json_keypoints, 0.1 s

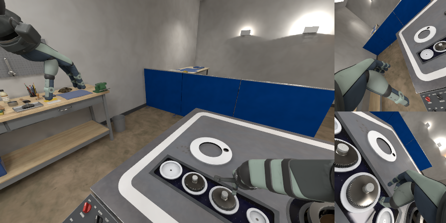R 590 -162 106, 0 -1 -100, 97 -23 0, 22, tips 13 15 104, 12 63 106, 5 36 62, -9 34 55. L 433 358 538, 0 0 -100, -100 0 0, 81, tips 13 10 103, 18 -89 104, 3 -89 105, -11 -90 102. Base. Camera 144 22 643, 88 20 -42, 22 -97 0
{"right": {"points": [590.4, -161.3, 225.6, 569.8, -157.7, 105.5, 610.9, -167.2, 105.6], "thumb": [13.0, 15.1, 104.5], "index": [12.4, 63.3, 105.6], "middle": [5.4, 36.5, 62.1], "ring": [-8.6, 33.9, 55.5]}, "left": {"points": [433.4, 358.6, 657.7, 382.8, 358.4, 537.8, 483.4, 358.4, 537.6], "thumb": [12.6, 10.3, 103.3], "index": [17.7, -89.0, 104.3], "middle": [3.4, -89.5, 105.3], "ring": [-10.6, -90.1, 102.1]}, "base": [0.0, 0.0, 0.000]}

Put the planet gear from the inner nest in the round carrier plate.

{"right": {"points": [594.9, -132.3, 205.3, 574.4, -128.6, 85.3, 615.5, -138.1, 85.4], "thumb": [13.5, 15.1, 104.4], "index": [13.0, 63.0, 105.7], "middle": [5.4, 36.6, 61.5], "ring": [-8.6, 34.1, 55.0]}, "left": {"points": [433.2, 358.9, 657.6, 382.8, 358.8, 537.6, 483.4, 358.7, 537.5]}}
